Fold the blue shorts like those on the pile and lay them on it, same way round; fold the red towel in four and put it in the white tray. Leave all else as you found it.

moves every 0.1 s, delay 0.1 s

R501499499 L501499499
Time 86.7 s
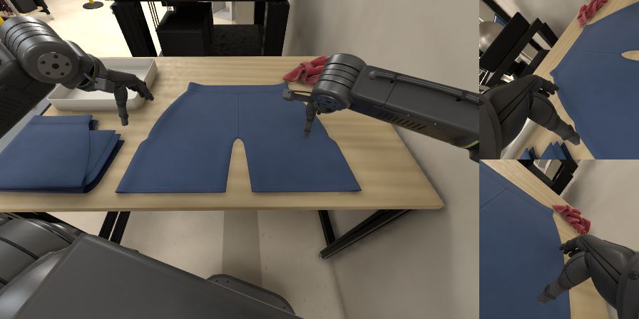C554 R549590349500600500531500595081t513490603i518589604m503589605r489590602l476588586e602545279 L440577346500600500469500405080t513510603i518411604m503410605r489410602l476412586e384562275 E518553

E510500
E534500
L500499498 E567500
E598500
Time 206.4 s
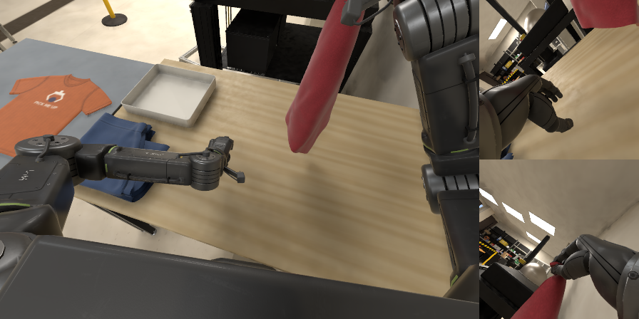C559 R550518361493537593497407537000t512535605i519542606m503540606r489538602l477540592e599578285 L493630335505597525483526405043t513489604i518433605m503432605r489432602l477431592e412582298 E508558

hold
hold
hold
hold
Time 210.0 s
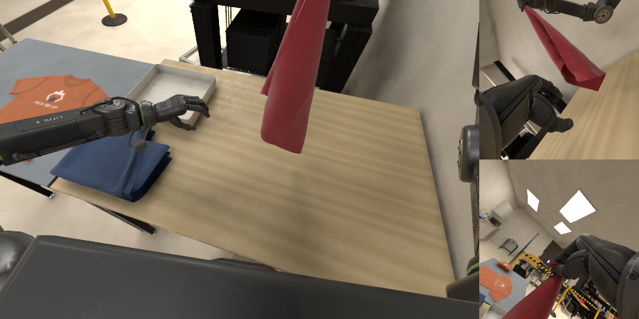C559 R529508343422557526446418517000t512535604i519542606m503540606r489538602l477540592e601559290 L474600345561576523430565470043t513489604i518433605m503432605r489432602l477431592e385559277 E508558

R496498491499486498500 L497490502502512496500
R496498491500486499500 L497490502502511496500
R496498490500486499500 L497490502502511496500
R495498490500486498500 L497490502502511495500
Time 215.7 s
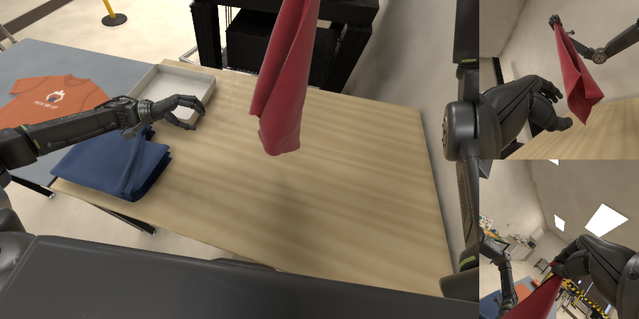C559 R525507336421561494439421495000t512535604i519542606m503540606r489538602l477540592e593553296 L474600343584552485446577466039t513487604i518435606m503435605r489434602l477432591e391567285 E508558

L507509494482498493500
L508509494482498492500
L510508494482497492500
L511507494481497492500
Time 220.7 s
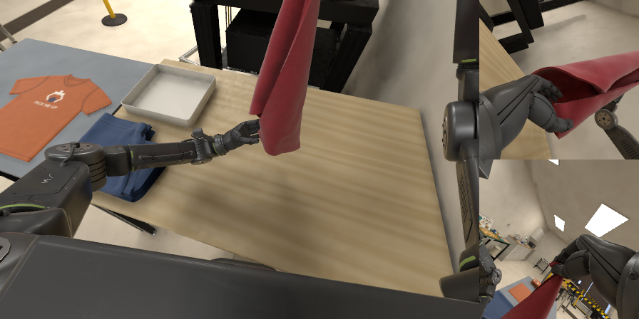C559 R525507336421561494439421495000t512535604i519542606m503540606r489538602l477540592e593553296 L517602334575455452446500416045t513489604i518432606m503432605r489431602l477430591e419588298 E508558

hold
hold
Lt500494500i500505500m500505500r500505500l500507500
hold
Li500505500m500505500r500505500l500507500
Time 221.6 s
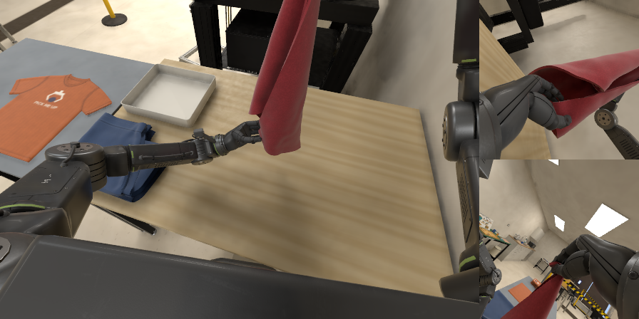C559 R525507336421561494439421495000t512535604i519542606m503540606r489538602l477540592e593553296 L518601334575455452446500416028t513482604i518441606m503440605r489440602l477442591e419588298 E508558

Lt500496500i500506500m500505500r500505500l500505500
Lt500496500i500506500m500505500r500505500l500505500
Lt500496500i500506500m500505500r500506500l500504500
Lt500496500i500506500m500505500r500506500l501504500
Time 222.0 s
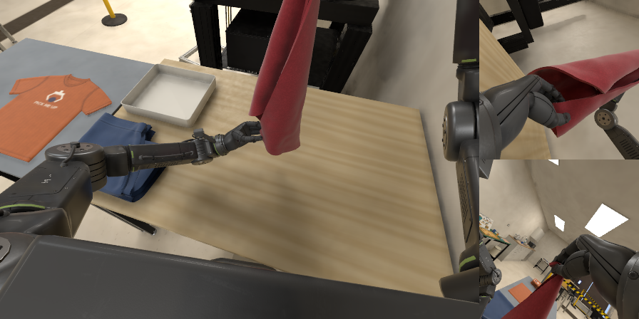C559 R525507336421561494439421495000t512535604i519542606m503540606r489538602l477540592e593553296 L518601334575455452446500416016t513477604i518449606m503447605r489447602l476449591e419588298 E508558

Lt500496500i500506500m500506500r500506500l501505500
Lt500495500i500507500m500506500r500506500
Lt500495500i500507499m500506500r500506500l500504500
Lt500495500i500507498m500506500r500506500l500504500
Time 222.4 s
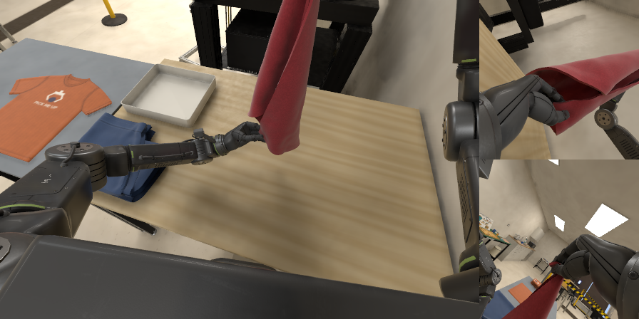C559 R525507336421561494439421495000t512535604i519542606m503540606r489538602l477540592e593553296 L518601334575455452446500416006t513473605i518455606m503453606r489453603l477453591e419588298 E508558

Lt500495500m500506500r500506500l500504500
Lt500494500m500506500r500506500l500505500
Lt500493499m500505499l500504500
Li499503499m500502499
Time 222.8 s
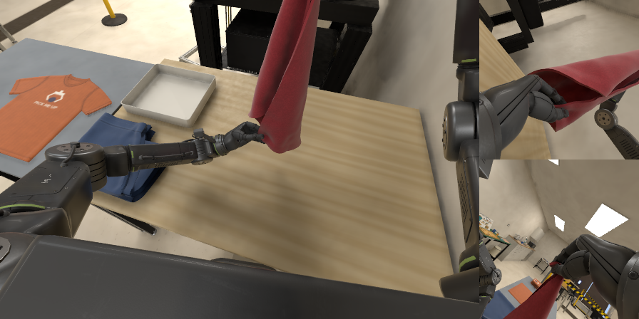C559 R525507336421561494439421495000t512535604i519542606m503540606r489538602l477540592e593553296 L518601334575455452446500416000t512471606i518457606m503459606r489461603l477459592e419588298 E508558

Lt502482494i499508497m501506497
Lt504469486i498516493m502509495
Lt506461477i497521489m502512493
Lm502512493
Li497521489
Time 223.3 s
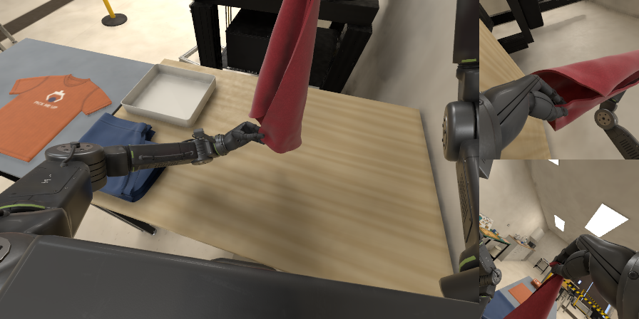C559 R525507336421561494439421495000t512535604i519542606m503540606r489538602l477540592e593553296 L518601334575455452446500416000t512467605i518458605m502460606r489462603l477460592e419588298 E508558

Li497521489
hold
hold
hold
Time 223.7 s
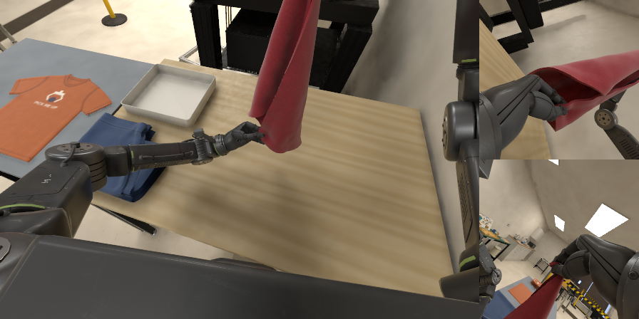C559 R525507336421561494439421495000t512535604i519542606m503540606r489538602l477540592e593553296 L518601334575455452446500416000t512466604i518458606m503460606r489462603l477460592e419588298 E508558

hold
Lt506465479
hold
hold
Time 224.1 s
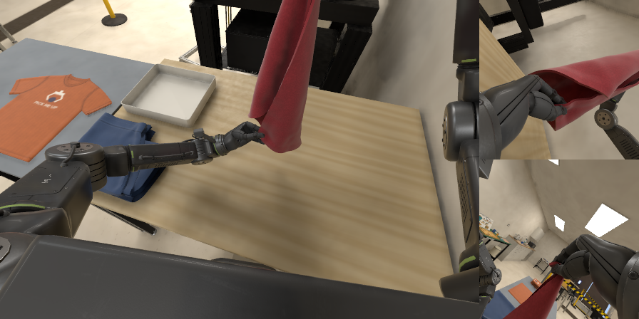C559 R525507336421561494439421495000t512535604i519542606m503540606r489538602l477540592e593553296 L518601334575455452446500416000t512466604i518458605m503460606r489462603l477460592e419588298 E508558

hold
hold
hold
hold
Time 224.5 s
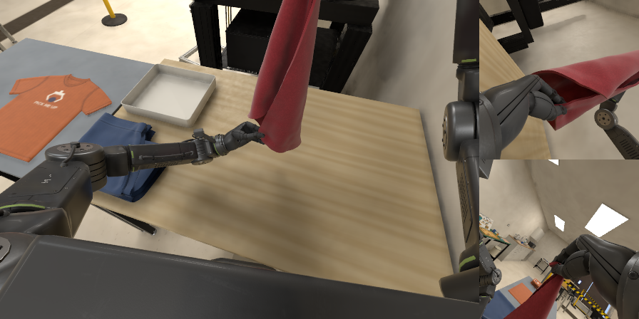C559 R525507336421561494439421495000t512535604i519542606m503540606r489538602l477540592e593553296 L518601334575455452446500416000t512465604i518458606m503460606r489462603l477460592e419588298 E508558

hold
hold
hold
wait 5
R504500501500502500500 L497497499502498502500
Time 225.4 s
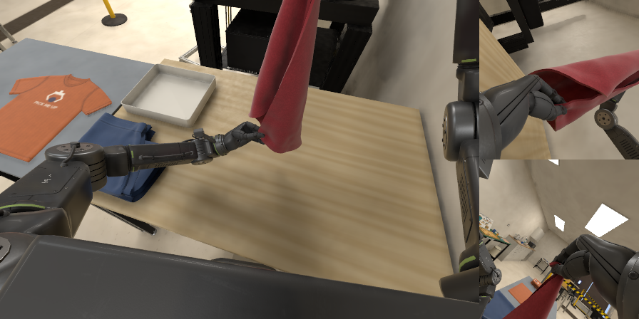C559 R525507336421561494439421495000t512535604i519542606m503540606r489538602l477540592e593553296 L518601334575455452446500416000t512465604i518458606m503460606r489462603l477460592e419588298 E508558

R508500503499504501500e508498496 L493495501504496504500
R513501505499506501500e516498490 L487492503506494507500
R516502507499508501500e518497489 L484490504508492509500
R519503508499509501500 L482488504509491510500
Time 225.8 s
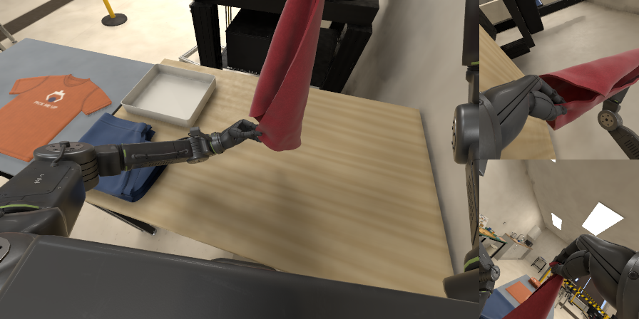C559 R528508337421561497439420499000t512535604i519542606m503540606r489538602l477540592e596553294 L515600335580461454451501413000t512465604i518458606m503460606r489462603l477460592e416586297 E508558

R519503508499510501500 L482487505509490510500
R518504508499510501500 L482487505509490510500
R518504508499510501500 L482487505509491510500
R518504509499510501500 L483486505509491510500
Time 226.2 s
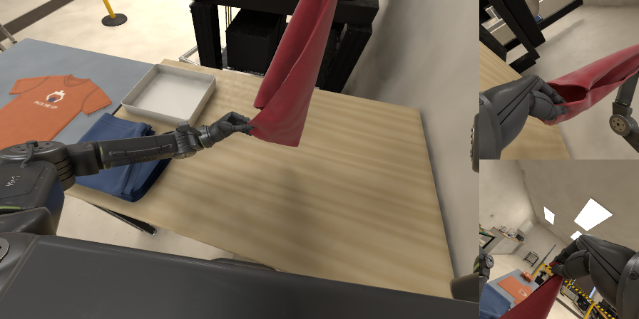C559 R534509341420560505441420507000t512535604i519542606m503540606r489538602l477540592e601553291 L509597337589477461461505408000t512465604i518458606m503460606r489462603l477460592e407581294 E508558

R517504509499510501500 L483485505509491509500
R517505509499510501500 L484485504508490509500
R516506508498510501500 L484485504508490510500
R516506508498510501500 L485485504509491510500
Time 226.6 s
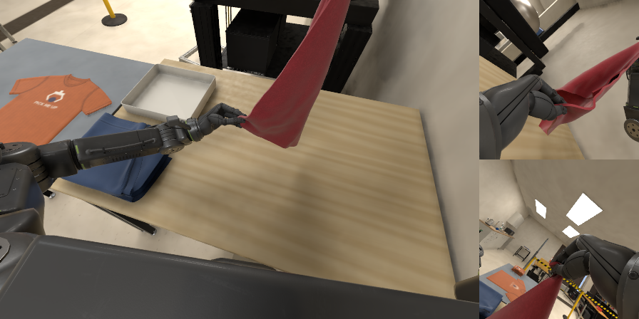C559 R540511345420559514443419515000t512535604i519542606m503540606r489538602l477540592e605555288 L503592339595491470471510405000t512465604i518458606m503460606r489462603l477460592e400577290 E508558

R516506508499510501500 L486485505509491510500
R515507508499510501500 L486484505509490510500
R515507508499510501500 L486483505509490510500
R514507508499510501500 L487483504509490510500
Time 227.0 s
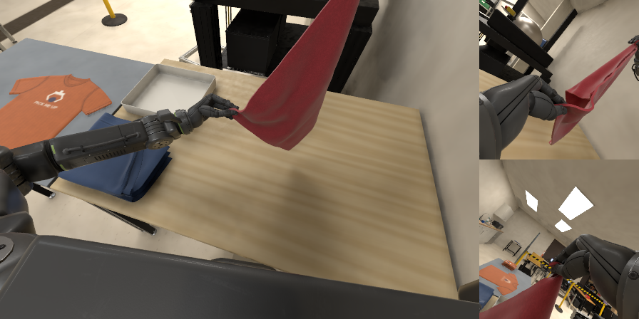C559 R546514349422558523447419524000t512536604i519542606m503540606r489538602l477540592e609557283 L498587342598508483482518403000t512465604i518458606m503460606r489462603l477460592e393574283 E508558

R514508508499510501500 L487482505509490510500
R514509508498510501500 L488482505509491509500
R514509508498510501500 L489482505509491509500
R513509508499510501500 L489482504509491510500
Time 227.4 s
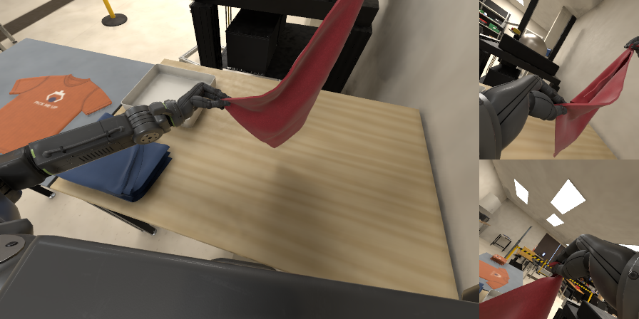C559 R551517353424557531451419532000t512536604i519542606m503540606r489538602l477540592e612559280 L494581345598521495490527404000t512465604i518458606m503460606r489462603l477460592e390576278 E508558

R512509508499510501500 L489482504509490510500
R512509508499510501500 L489481504509490510500
R511510508499510501500 L490481505509490509500
R512511508499511501500 L490481505508490510500
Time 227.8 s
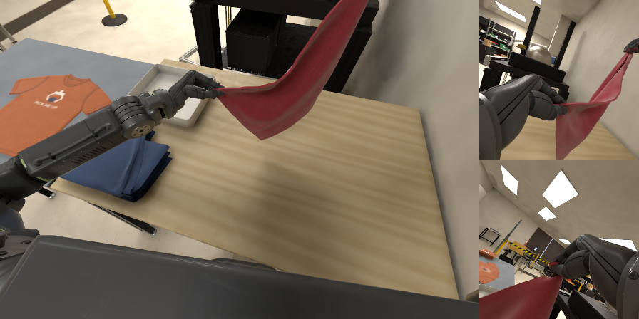C559 R555520356427557538456419538000t512536604i519542606m503540606r489538602l477540592e614560278 L490576347595531508496535406000t512465604i518458606m503460606r489462603l477460592e390579275 E508558

R511510508498510501500 L490481505508490510500
R511511508498510501500 L490480505509490510500
R510511508498510501500 L491480505509490509500
R510511508499510501500 L492480506509490509500
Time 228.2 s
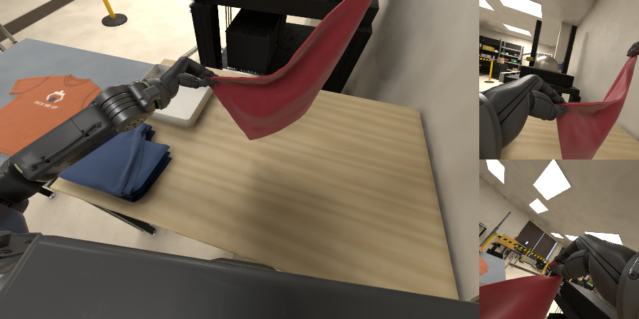C559 R560524360432557546463419545000t512536604i519542606m503540606r489538602l477540592e617562274 L486569350588542524503545411000t512465604i518458606m503460606r489462603l477460592e391582274 E508558

R510511507499510501500 L493480505509490510500
R509512508499510501500 L493479505509490510500
R508512508499510501500 L493479505509490510500
R507512508499510501500 L494479505509490510500
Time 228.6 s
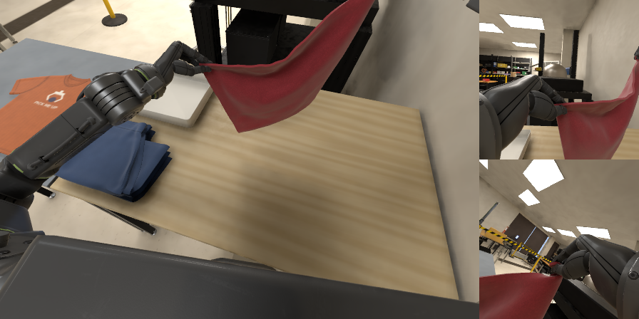C559 R563528363437557553469419550000t512536604i519542606m503540606r489538602l477540592e618563271 L484564352580548537507553416000t512465604i518458606m503460606r489462603l477460592e392582275 E508558

R506512507499510501500 L495479505509490510500
R506512507499510501500 L495479505509490510500
R506513507498510501500 L496479506509490510500
R506513508498510501500 L496479506509490510500
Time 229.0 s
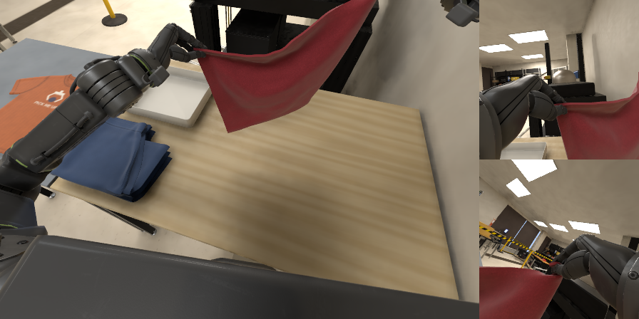C559 R565533367443557560477420555000t512536604i519542606m503540606r489538602l477540592e620563268 L481556355567553553510564424000t513465604i518458606m503460606r489462603l477460592e395581281 E508558

R506513508498510501500 L497478506509490510500
R505514507499510501500 L497478505509490510500
R504513507499510501500 L497478505509490510500
R503513506499509501500 L498479505508491510500
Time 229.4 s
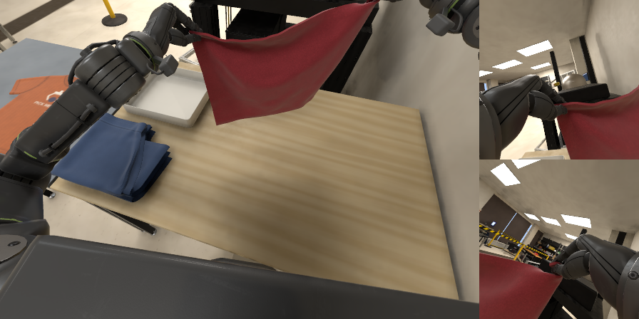C559 R568538370450557565485420559000t512536604i519542606m503540606r489538602l477540592e621563267 L480548358553554565510573432000t513465604i518458606m503460606r489462603l477460592e399580286 E508558

R503512506499509500500 L498481505507492509500
R502510505499507500500 L499485504506493507500
R502507503499506500500 L499489503505495505500
L499492501503497503500
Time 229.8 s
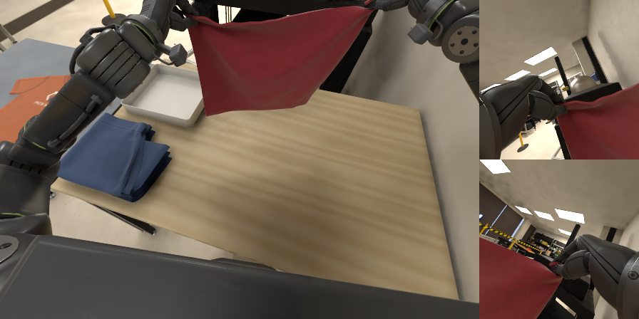C559 R569542373455558568490421561000t512536604i519542606m503540606r489538602l477540592e620565267 L479543360543554573508578438000t513465604i518458606m503460606r489462603l477460592e401579290 E508558

R500501499
hold
hold
hold
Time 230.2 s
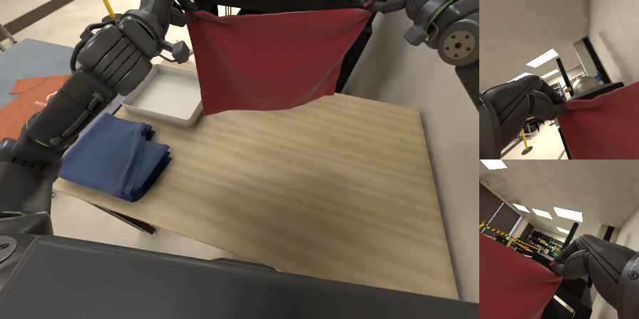C559 R569543373457558569492421561000t512536604i519542606m503540606r489538602l477540592e620566267 L479542360540553574508579439000t513465604i518458606m503460606r489462603l477460592e402578292 E508558

hold
hold
R498499499
hold
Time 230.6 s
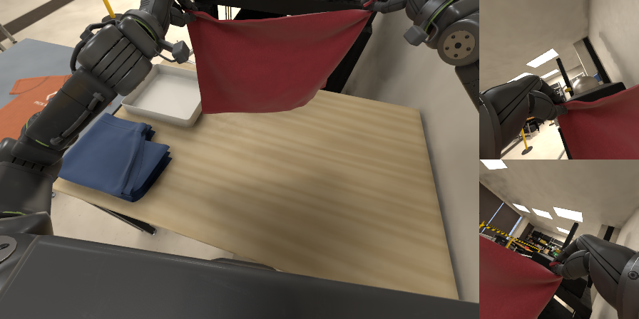C559 R569543373457558569492421561000t512536604i519542606m503540606r489538602l477540592e620566267 L479542360540553574508579439000t513465604i518458606m503460606r489462603l477460592e402578292 E508558

hold
hold
hold
hold
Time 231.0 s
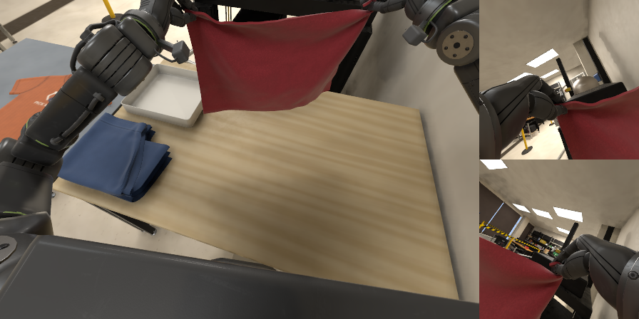C559 R568543373457558569492421561000t512536604i519542606m503540606r489538602l477540592e620566267 L479542360540553574508579439000t513465604i518458606m503460606r489462603l477460592e402578292 E508558

hold
hold
hold
hold
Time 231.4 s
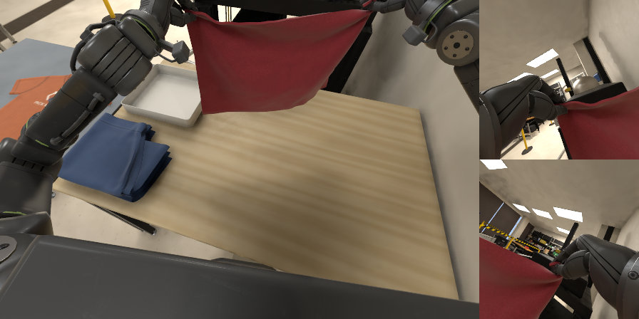C559 R568543373457558569492421561000t512536604i519542606m503540606r489538602l477540592e620566267 L479542360540553574508579439000t513465604i518458606m503460606r489462603l477460592e402578292 E508558

hold
hold
hold
hold
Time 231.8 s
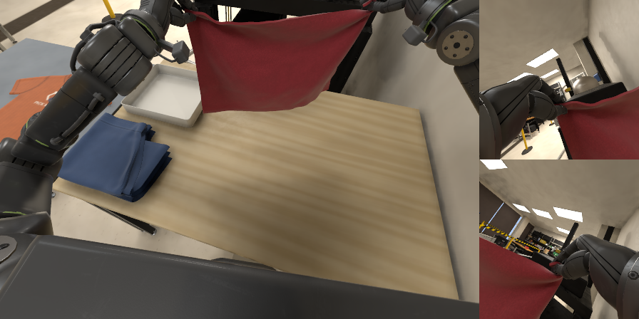C559 R568543373457558569492421561000t512536604i519542606m503540606r489538602l477540592e620566267 L479542360540553574508579439000t513465604i518458606m503460606r489462603l477460592e402578292 E508558

hold
hold
hold
hold
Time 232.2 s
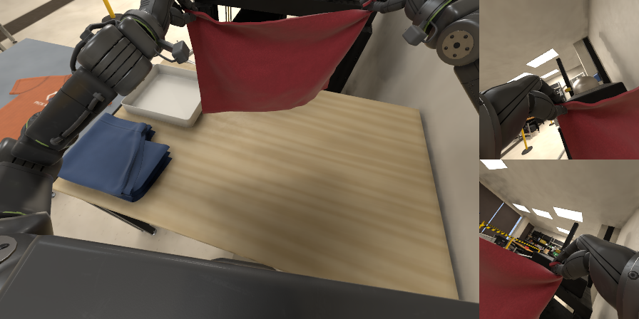C559 R568543373457558569492421561000t512536604i519542606m503540606r489538602l477540592e620566267 L479542360540553574508579439000t513465604i518458606m503460606r489462603l477460592e402578292 E508558

hold
hold
hold
hold
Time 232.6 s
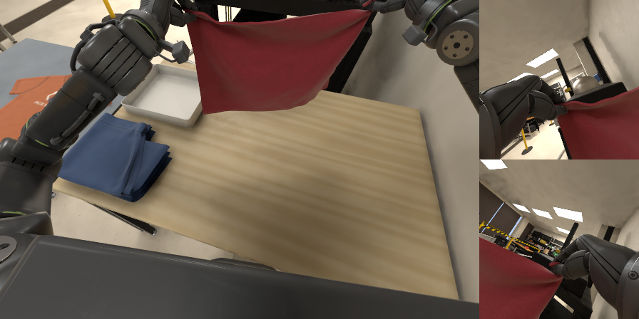C559 R568543373457558569492421561000t512536604i519542606m503540606r489538602l477540592e620566267 L479542360540553574508579439000t513465604i518458606m503460606r489462603l477460592e402578292 E508558

hold
hold
hold
hold
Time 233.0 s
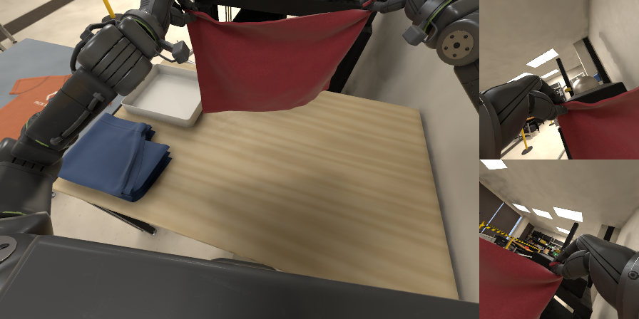C559 R568543373457558569492421561000t512536604i519542606m503540606r489538602l477540592e620566267 L479542360540553574508579439000t513465604i518458606m503460606r489462603l477460592e402578292 E508558

hold
hold
hold
R501499499 L502500499 B500500501
R504499498 L504500500 B499501503
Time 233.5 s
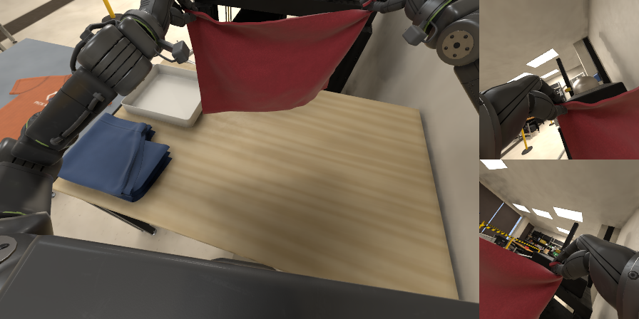C559 R568543373457558569492421561000t512536604i519542606m503540606r489538602l477540592e620566268 L479542360540553574508579439000t513465604i518458606m503460606r489462603l477460592e402578292 E508558

R509499497500501500500 L508499501500501500500 B499501506
R512499495500502500500 L511499501500502500500 B499502508
R516499494500503500500 L515499502500503500500 B498503511
R519500493500503500500 L518499503501503500500 B497503513
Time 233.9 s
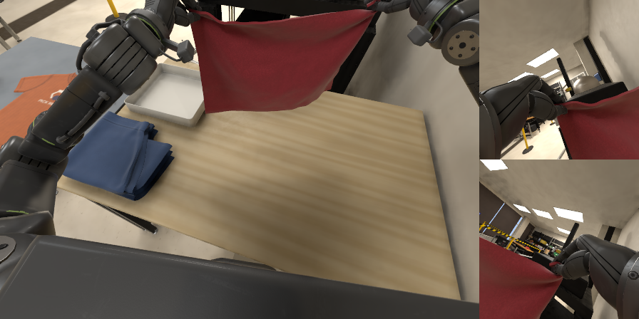C559 R572543372457558569493421561000t512536604i519542606m503540606r489538602l477540592e621565266 L482542361541553574507579439000t513465604i518458606m503460606r489462603l477460592e405579294 E508558

R523499491500504500500 L521499503501504500500 B497503515
R527499489500504500500 L526499503500504500500 B497504517
R529499489500505500500 L529499504500505500500 B496504519
R531499488500505500500 L530499505500505500500 B496504520
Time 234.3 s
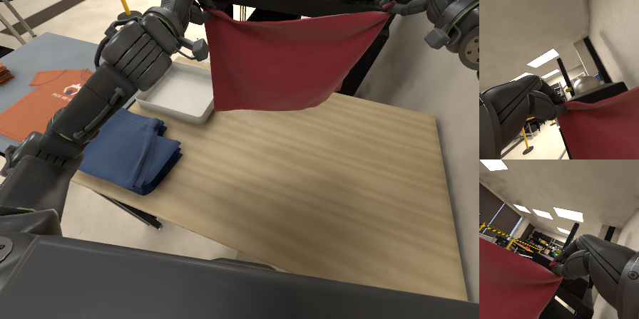C559 R579543370460558571495421562000t512536604i519542606m503540606r489538602l477540592e624564261 L489542363544553572505579439000t513465604i518458606m503460606r489462603l477460592e410580298 E508558

R532499487500506500500 L532499504500505500500e523500515 B496505521
R534499486500506500500 L534499503500506500500 B496505522
R534499485500506500500 L534499503501506500500 B496505523
R535499484500506500500e510486474 L535499502501506500500 B496505523
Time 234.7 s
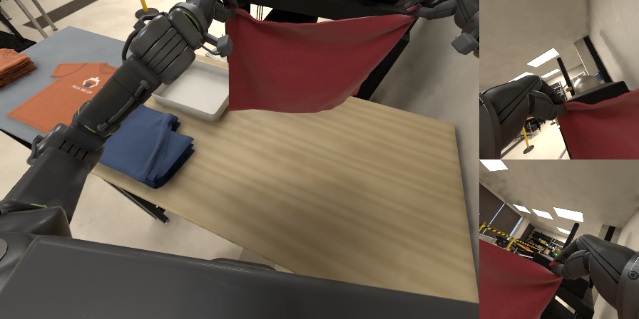C559 R590543367464558573499421562000t512536604i519542606m503540606r489538602l477540592e627562253 L500542365548554569501579438000t513465604i518458606m503460606r489462603l477460592e418580303 E508558

R535499483500506500500 L536500502500506500500 B495505523
R535499482500506500500 L535499501500506500500 B495505523
R533499482500506499500 L534499500500506500500 B496505522
R532499482500506499500 L533499500500505499500 B496505521
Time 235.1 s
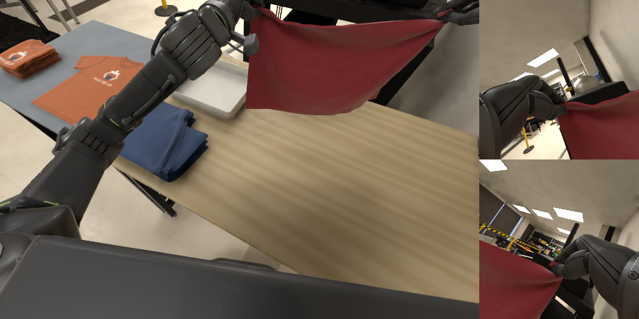C559 R603543361469558576504421562000t512536604i519542606m503540606r489538602l477540592e631557244 L513542366553554566496579439000t513465604i518458606m503460606r489462603l477460592e428581307 E508558

R530499484500505499500 L531499500500505499500e523497508 B496504520
R527499484500505500500 L529499499501505499500 B497504519
R525498484500504500500 L526499498501505500500 B497504517
R521499486500504500500 L523499498500504500500 B497503515
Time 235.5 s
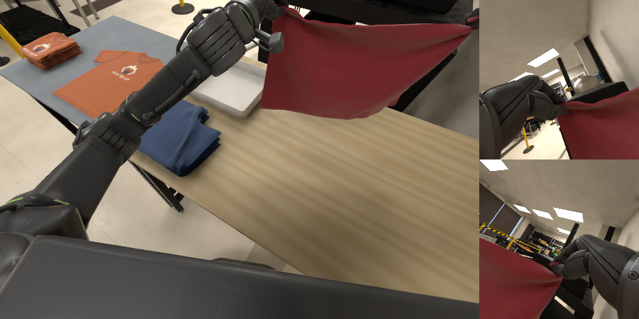C559 R614543356475558578507421561000t512536604i519542606m503540606r489538602l477540592e632553236 L525542366557553562493579439000t513465604i518458606m503460606r489462603l477460592e436580310 E508558

R518499487500503500500 L519499498500503500500 B498503513
R515499489500503500500 L517499497500503500500 B498503510
R511499492 L512500499 B498502508
R507498493500502500500 L508499498 B499501506
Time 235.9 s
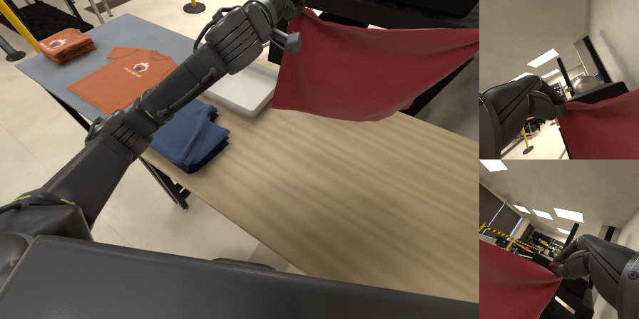C559 R622543352478558579510421561000t512536604i519542606m503540606r489538602l477540592e633548230 L533542366560553559490579439000t513465604i518458606m503460606r489462603l477460592e442579311 E508558

R504499495 L504499498
hold
L500499499
hold
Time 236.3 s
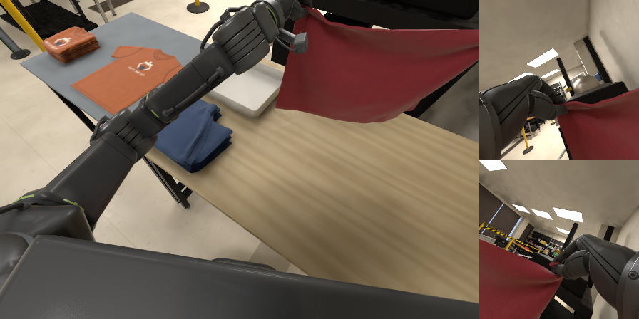C559 R624543351479558579511421561000t512536604i519542606m503540606r489538602l477540592e633548229 L535542366561553559489579440000t513465604i518458606m503460606r489462603l477460592e444579312 E508558

hold
hold
hold
hold
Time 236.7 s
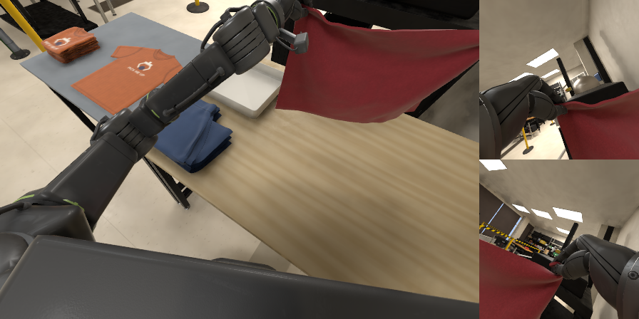C559 R624543351479558579511421561000t512536604i519542606m503540606r489538602l477540592e633548228 L535542366561553559489579440000t513465604i518458606m503460606r489462603l477460592e444579312 E508558

hold
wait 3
Re500504503
Re500508503 Le501501500
R498499499e499511504
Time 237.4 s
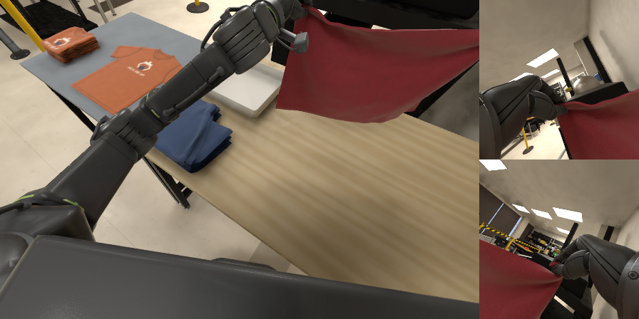C559 R624542351479558579511421560000t512536604i519542606m503540606r489538602l477540592e633548229 L535542366561553559489579440000t513465604i518458606m503460606r489462603l477460592e444579312 E508558

Re499515504 Le501499500
Re498521506
Re497528508
R499500495e497525504 L498500496
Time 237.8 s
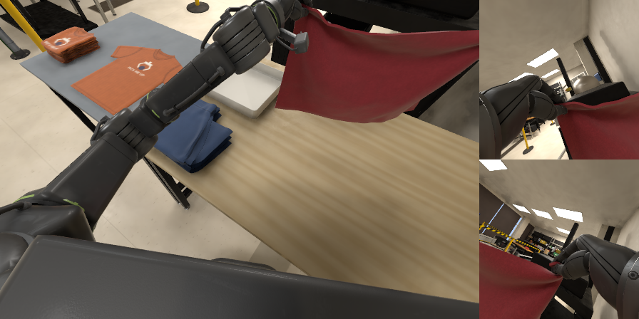C559 R624543351479558579511421561000t512536604i519542606m503540606r489538602l477540592e633552230 L535542366561553559489579440000t513465604i518458606m503460606r489462603l477460592e444580312 E508558

R499501488500500500500e499510493 L496503488499500500500
R495503481499499500500e500502484 L493504477
R491505473498498500500e496520482 L491506467498499500500
R489507467497497501500e492537483 L489508461497498500500
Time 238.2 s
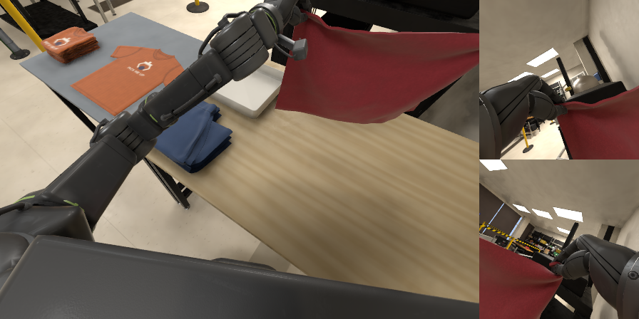C559 R623544347478558578511422561000t512536604i519542606m503540606r489538602l477540592e632556228 L534543361560554559489579439000t513465604i518458606m503460606r489462603l477460592e443580311 E508558

R491509466497497501500e489541484 L489510460497498499500
R492510468497497501500 L489512461497499499500
R492511471497497500500 L489512464497499500500
R492510474497497500500 L489512466496499500500
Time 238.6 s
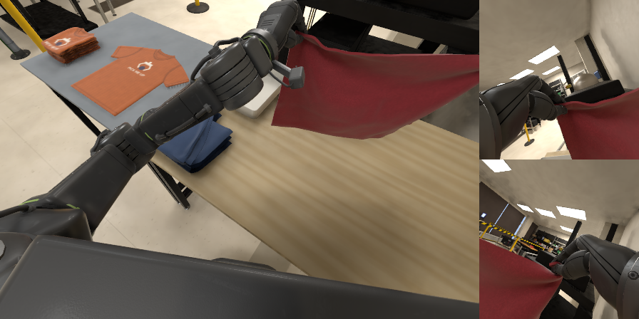C559 R621547336475561576510424564000t512536604i519542606m503540606r489538602l477540592e629570222 L531547348560555558491577436000t513465604i518458606m504460606r489462603l477460592e441586308 E508558

R491511477497497500500 L490512469496499500500
R491511480497497501500 L491513471496499500500
R492512482496497501500 L491513474497498500500e497510493
R493513485496497501500 L492513476497499500500e505520486
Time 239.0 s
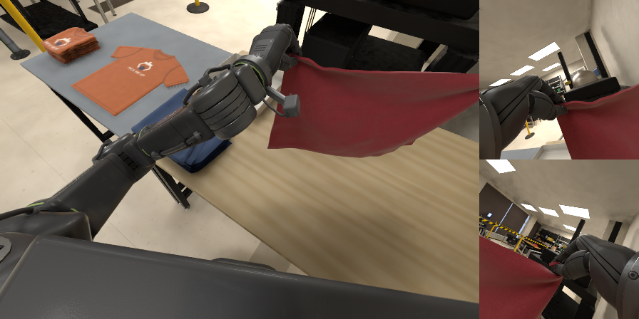C559 R619552329473563573508426567000t512536604i519542606m503540606r489538602l477540592e625578218 L528552338559558556492574433000t513465604i518458606m504460606r489462603l477460592e440590305 E508558

R494513487497497500500 L492513479497499500500e522540469
R494513489497497500500 L493514482497499500500e532549458
R495513490497497501500 L493515485497498500500e528543458
R495513491497497501500 L494515487497498500500e518530466
